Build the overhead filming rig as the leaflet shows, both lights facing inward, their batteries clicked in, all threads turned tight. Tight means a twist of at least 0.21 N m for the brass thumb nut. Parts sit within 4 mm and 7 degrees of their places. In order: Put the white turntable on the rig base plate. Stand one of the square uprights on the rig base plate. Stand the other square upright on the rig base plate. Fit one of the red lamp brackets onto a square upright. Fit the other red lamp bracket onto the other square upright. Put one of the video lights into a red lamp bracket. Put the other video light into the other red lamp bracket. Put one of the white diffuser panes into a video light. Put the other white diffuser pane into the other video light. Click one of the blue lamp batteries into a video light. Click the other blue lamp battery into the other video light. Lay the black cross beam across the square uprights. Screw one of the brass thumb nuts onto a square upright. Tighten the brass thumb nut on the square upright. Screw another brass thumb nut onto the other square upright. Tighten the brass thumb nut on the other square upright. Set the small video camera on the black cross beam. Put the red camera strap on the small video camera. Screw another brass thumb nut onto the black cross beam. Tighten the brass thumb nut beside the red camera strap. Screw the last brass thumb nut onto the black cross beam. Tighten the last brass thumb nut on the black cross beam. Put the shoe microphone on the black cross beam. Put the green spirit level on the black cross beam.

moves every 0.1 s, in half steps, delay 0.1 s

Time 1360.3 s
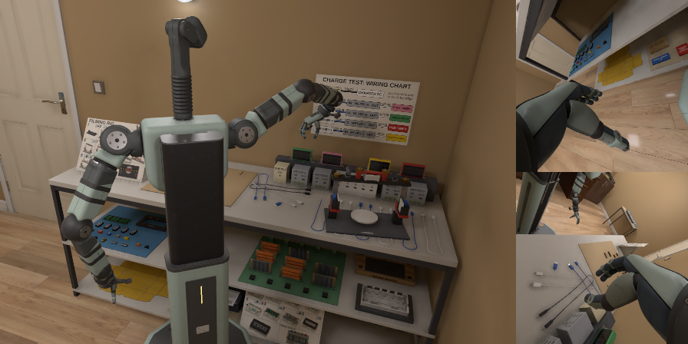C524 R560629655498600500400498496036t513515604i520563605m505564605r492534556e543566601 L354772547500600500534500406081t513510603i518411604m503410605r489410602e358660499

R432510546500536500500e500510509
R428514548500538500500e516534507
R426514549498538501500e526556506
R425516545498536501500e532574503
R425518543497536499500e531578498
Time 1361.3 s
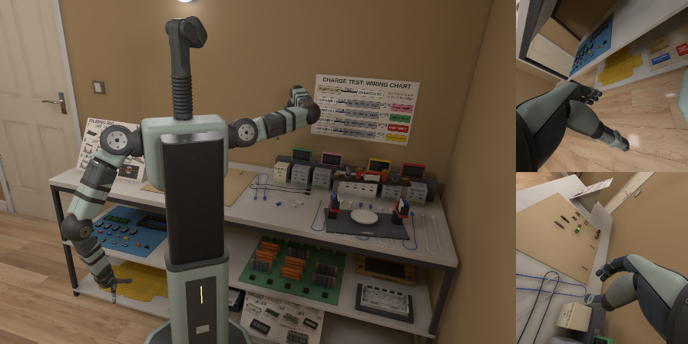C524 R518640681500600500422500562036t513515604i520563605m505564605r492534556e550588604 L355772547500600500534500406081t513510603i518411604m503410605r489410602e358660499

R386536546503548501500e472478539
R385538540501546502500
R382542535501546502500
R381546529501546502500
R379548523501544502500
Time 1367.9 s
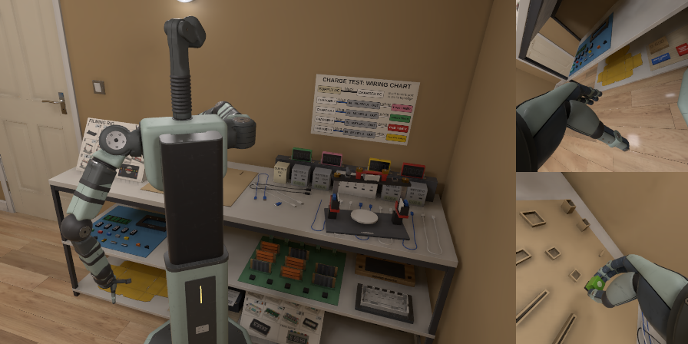C524 R427687691500600500531500595017t513525604i520554605m505554605r492535547e465599640 L354772547500600500534500406081t513510603i518411604m503410605r489410602e358660499

hold
hold
hold
hold
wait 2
R501500497
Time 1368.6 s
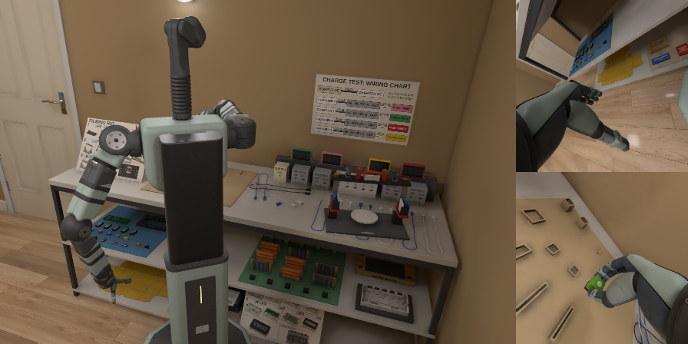C524 R428686689500600500531500595017t513525604i520554605m505554605r492536547e466597641 L354772547500600500534500406081t513510603i518411604m503410605r489410602e358660499

hold
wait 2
B500500497
B499498489
B498496476
B497493463
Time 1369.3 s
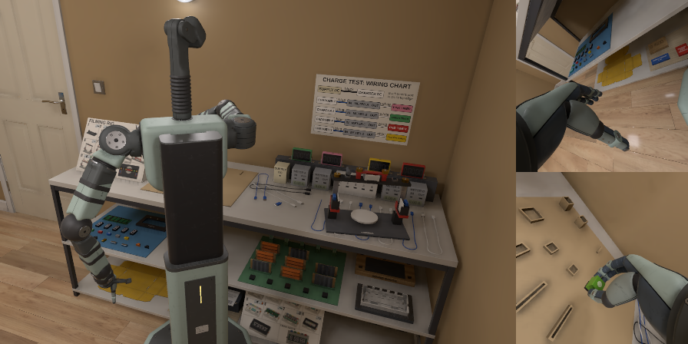C524 R430686689500600500532500595017t513525604i520554605m505554605r492536547e468597640 L355772548500600500533500406081t513510603i518411604m503410605r489410602e358660500

B497492451
B496490441
B495489433
B494488427
B494487423
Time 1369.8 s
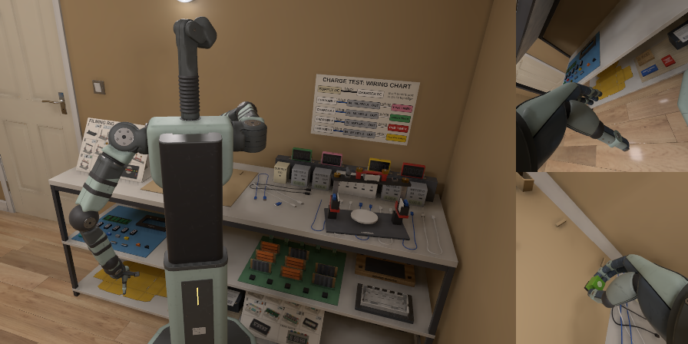C524 R464687688500600500549500587017t513525604i520554605m505554605r492536547e492597633 L364772564500600500515500401081t513510603i518411604m503410605r489410602e358660515

B494487422
R503498497 B494487423
B494488426
B494489432
B495490439
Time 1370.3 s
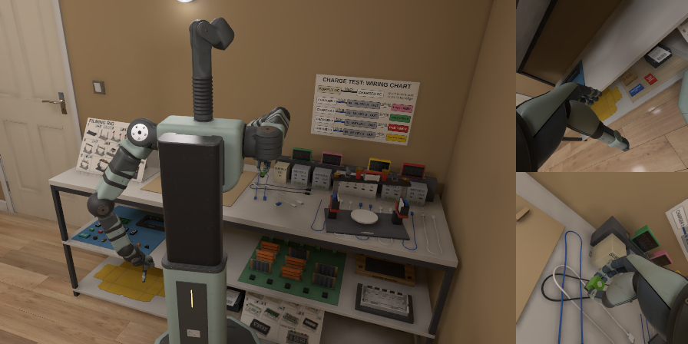C524 R514687674500600500571500570017t513525604i520554605m505554605r492536547e525597613 L382772583500600500486500401081t513510603i518411604m503410605r489410602e363660538

B496491449
B497493459
B498495471
B499498484
hold
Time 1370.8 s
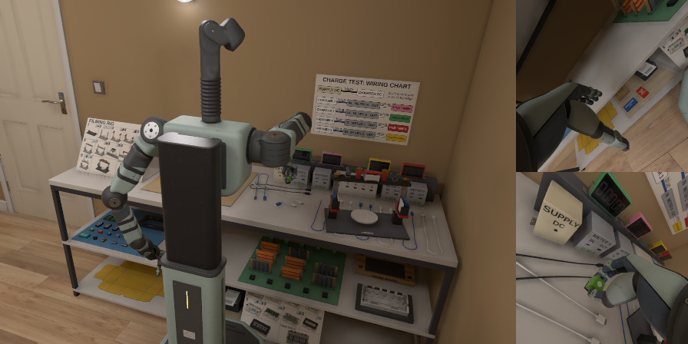C524 R542686658500600500583500556017t513525604i520554605m505554605r492536547e542597597 L396772592500600500469500405081t513510603i518411604m503410605r489410602e369660551

hold
hold
hold
hold
R512484486500498500500
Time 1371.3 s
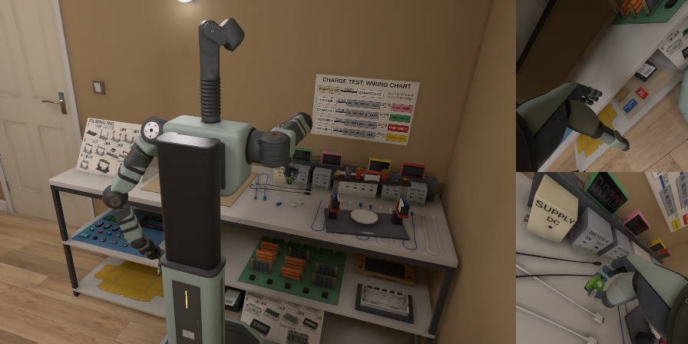C524 R542686657500600500583500556017t513525604i520554605m505554605r492536547e542597596 L397772592501600500468500405081t513510603i518411604m503410605r489410602e370660552

R526466472500496500500
R548444457502494501500
R565432446502492501500
R578428441500490500500
R582430442499488502500
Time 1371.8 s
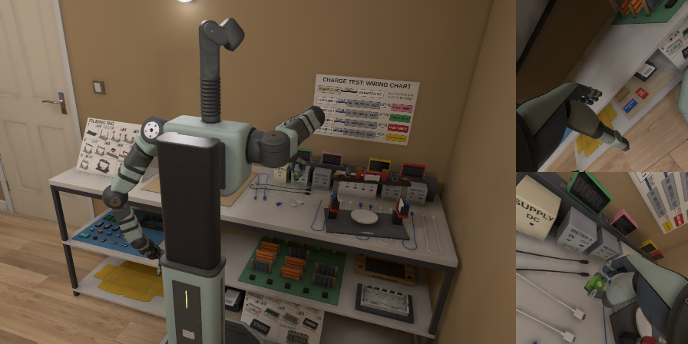C524 R554674648500600501580500560017t513525604i520554605m505554605r492536547e559584584 L397772592501600500468500405081t513510603i518411604m503410605r489410602e370660552

R587432445499488502500e579460405
R591434446500486500500e574474396
R596438448500484500500
R598442449499484502500
R599446452499482502500
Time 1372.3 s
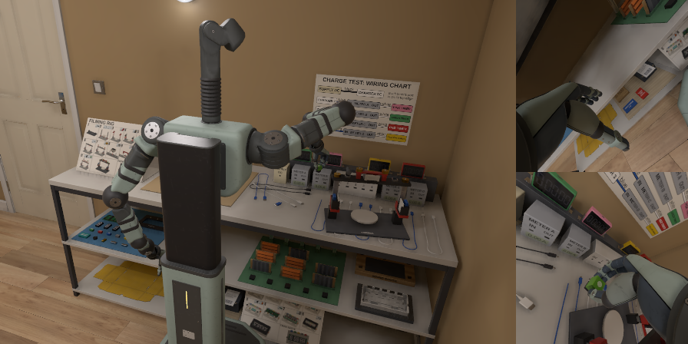C524 R575659635499600500573500569017t513525604i520554605m505554605r492536547e575578562 L397772592500600500468500405081t513510603i518411604m503410605r489410602e370660552

R601448452500480500500
R603450453500480500500t500517494m500493498r500501499
R604452451500480500500
R604454451500478500500
R602454451500476500500
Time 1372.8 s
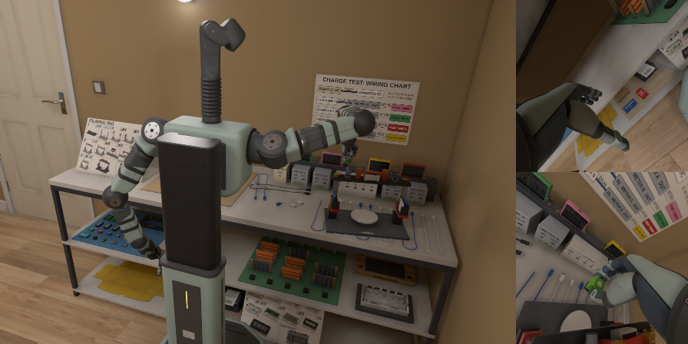C524 R602645623497600500560501580017t512525604i520554605m506555605r492536547e584579537 L397772592500600500468500405081t513510603i518411604m503410605r489410602e370660552

R602454451500472500500t502517494i499492498m499491497
R599454447500470500500
R595460441498468499500
R591466440497468501500
R579484439499468502500
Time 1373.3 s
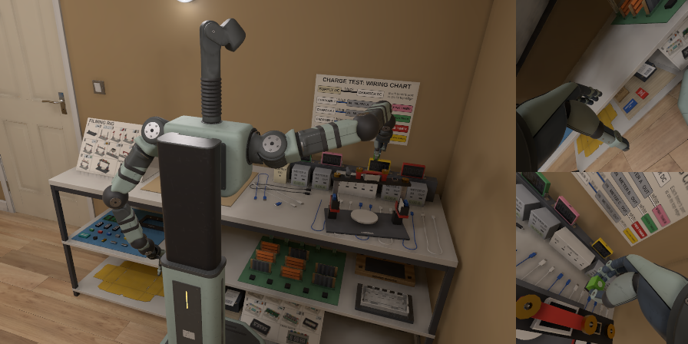C524 R629634609496600499537502593017t512526604i520555605m505555605r492537546e584579532 L397772592500600500468500405081t513510603i518411604m503410605r489410602e370660552

R564502444500468500500e495516565
R544522455500474500500
R525538471500484500500
R510542480500492500500
R503538486
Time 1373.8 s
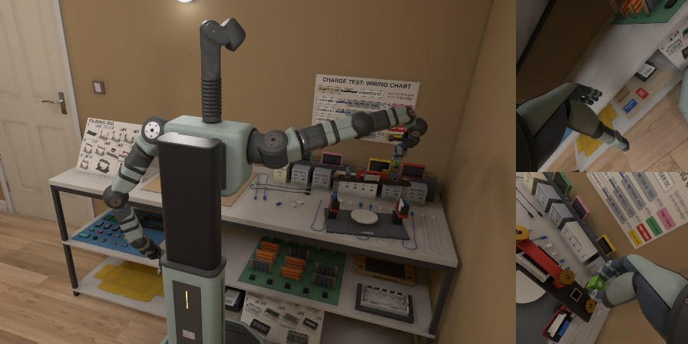C524 R645637597495600498513503599017t512526604i520555605m505555605r492537546e583583544 L397772592500600500468500405081t513510603i518411604m503410605r489410602e370660552

R499532493t503516494i499491497m500490496
R496526499
R497514501
hold
hold
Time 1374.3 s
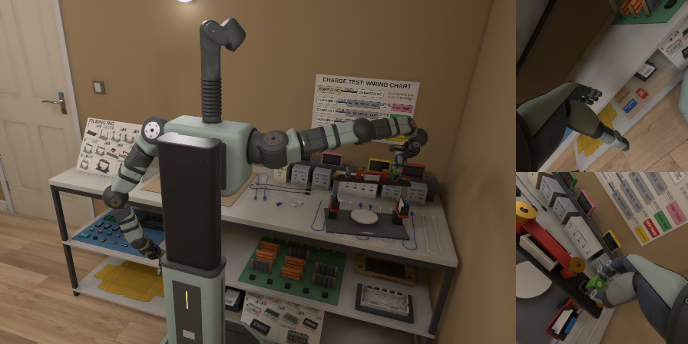C524 R646646595495600498512503599017t512525603i520554605m506555605r492537546e585587543 L397772592500600500468500405081t513510603i518411604m503410605r489410602e370660552

hold
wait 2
R496496498
R494496500
hold
hold
